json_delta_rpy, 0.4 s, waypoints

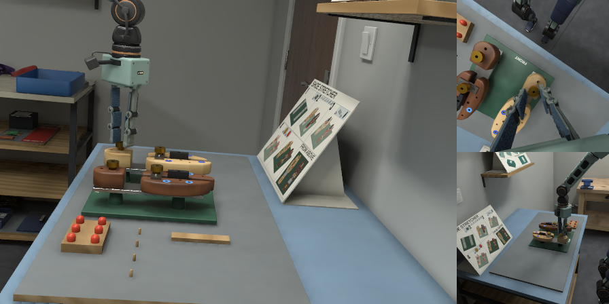R 415 181 933, 1 0 -100, -75 66 -1, 32. Base. Camera 546 -1031 1229, 9 96 -25, 99 -7 10

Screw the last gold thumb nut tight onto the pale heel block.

{"arm": {"position": {"x": -0.4, "y": -0.3, "z": -0.4}, "rotation": {"roll": -0.1, "pitch": 0.0, "yaw": 55.8}}, "base": {"forward": 0.0, "left": -0.1, "turn_left": 0.0}}
